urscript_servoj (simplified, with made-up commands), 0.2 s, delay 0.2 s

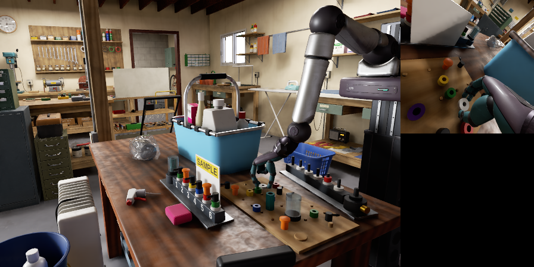R joints -5 78 -4 90 79 -30 -18, 548 -76 25, 0 -1 -100, 52 -86 1, 27, tips 15 23 125, 24 65 126, 6 65 126, -10 40 66, -21 39 59. Torso joints 845. Base. Camera 1166 652 435, -44 -87 -22, -89 45 -3
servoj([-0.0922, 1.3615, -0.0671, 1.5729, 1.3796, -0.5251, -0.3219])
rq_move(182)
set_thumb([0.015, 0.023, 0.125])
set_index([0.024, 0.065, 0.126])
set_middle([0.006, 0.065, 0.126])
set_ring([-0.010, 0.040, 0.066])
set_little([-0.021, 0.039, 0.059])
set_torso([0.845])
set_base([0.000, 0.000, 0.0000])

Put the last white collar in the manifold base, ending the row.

servoj([-0.0922, 1.3230, -0.0696, 1.6064, 1.3826, -0.5270, -0.3280])
rq_move(229)
set_thumb([0.015, 0.034, 0.124])
set_index([0.023, 0.060, 0.125])
set_middle([0.006, 0.061, 0.125])
set_ring([-0.010, 0.040, 0.065])
set_little([-0.021, 0.040, 0.058])
set_base([0.000, 0.000, -0.0002])
